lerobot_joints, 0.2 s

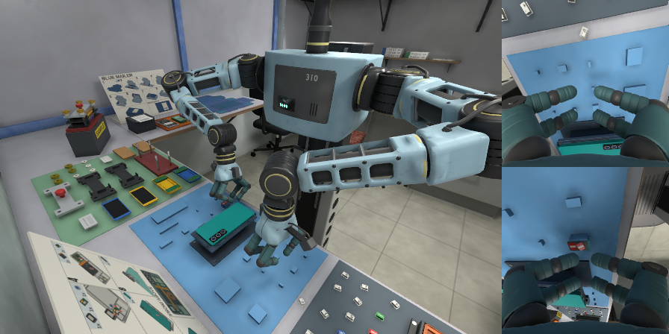R joints 77 50 -108 132 -125 57 96, 338 -75 25, 15 30 -94, -98 13 -11, 13, tips 18 -15 109, 19 14 109, -19 14 109, -19 -14 109. L joints 95 45 -112 109 -92 72 54, 435 167 67, -1 0 -100, 99 -17 -1, 19, tips 19 18 110, 19 -18 109, -19 -18 109, -19 18 109. Torso joints 711. Base. Camera 725 354 506, -64 -57 -52, -67 74 0
{"right_j1.pos": 76.5, "right_j2.pos": 50.5, "right_j3.pos": -108.2, "right_j4.pos": 131.8, "right_j5.pos": -125.2, "right_j6.pos": 57.2, "right_j7.pos": 96.4, "right_grip.pos": 12, "right_thumb_x.pos": 18.2, "right_thumb_y.pos": -14.8, "right_thumb_z.pos": 109.0, "right_index_x.pos": 18.6, "right_index_y.pos": 14.4, "right_index_z.pos": 108.8, "right_middle_x.pos": -18.6, "right_middle_y.pos": 14.4, "right_middle_z.pos": 109.0, "right_ring_x.pos": -18.6, "right_ring_y.pos": -14.0, "right_ring_z.pos": 109.0, "left_j1.pos": 94.9, "left_j2.pos": 45.3, "left_j3.pos": -111.5, "left_j4.pos": 109.2, "left_j5.pos": -92.4, "left_j6.pos": 72.0, "left_j7.pos": 53.7, "left_grip.pos": 17, "left_thumb_x.pos": 18.6, "left_thumb_y.pos": 17.5, "left_thumb_z.pos": 109.5, "left_index_x.pos": 18.6, "left_index_y.pos": -17.6, "left_index_z.pos": 109.4, "left_middle_x.pos": -18.6, "left_middle_y.pos": -17.6, "left_middle_z.pos": 109.4, "left_ring_x.pos": -18.6, "left_ring_y.pos": 17.6, "left_ring_z.pos": 109.4, "t1.pos": 711.4, "forward.pos": 0.0, "left.pos": 0.0, "turn_left.pos": 0.0}

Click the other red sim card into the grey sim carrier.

{"right_j1.pos": 78.6, "right_j2.pos": 50.5, "right_j3.pos": -108.0, "right_j4.pos": 132.0, "right_j5.pos": -120.7, "right_j6.pos": 57.7, "right_j7.pos": 90.7, "right_grip.pos": 7, "right_thumb_x.pos": 18.2, "right_thumb_y.pos": -11.8, "right_thumb_z.pos": 108.5, "right_index_x.pos": 18.6, "right_index_y.pos": 12.8, "right_index_z.pos": 108.7, "right_middle_x.pos": -18.6, "right_middle_y.pos": 11.4, "right_middle_z.pos": 108.5, "right_ring_x.pos": -18.6, "right_ring_y.pos": -11.0, "right_ring_z.pos": 108.5, "left_j1.pos": 94.8, "left_j2.pos": 45.3, "left_j3.pos": -111.6, "left_j4.pos": 109.2, "left_j5.pos": -92.4, "left_j6.pos": 72.0, "left_j7.pos": 53.7, "left_grip.pos": 17, "left_thumb_x.pos": 18.6, "left_thumb_y.pos": 17.6, "left_thumb_z.pos": 109.5, "left_index_x.pos": 18.6, "left_index_y.pos": -17.7, "left_index_z.pos": 109.3, "left_middle_x.pos": -18.6, "left_middle_y.pos": -17.7, "left_middle_z.pos": 109.3, "left_ring_x.pos": -18.6, "left_ring_y.pos": 17.6, "left_ring_z.pos": 109.3, "t1.pos": 711.4, "forward.pos": 0.0, "left.pos": -0.1, "turn_left.pos": 0.0}
